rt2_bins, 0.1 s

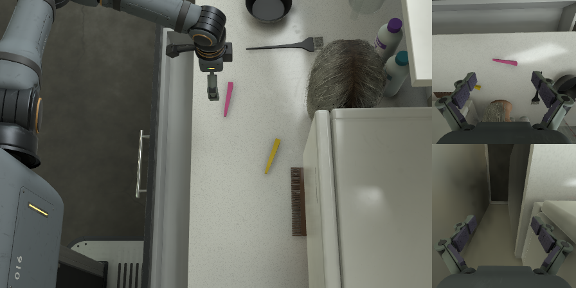R 641 -216 105, 0 0 -100, 0 100 0, 106. L 399 456 151, 0 0 -100, 0 100 0, 106. Camera 483 -124 1311, -6 33 -94, 100 1 -7

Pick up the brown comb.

0 128 128 128 128 128 128 0 128 128 128 128 128 128 96
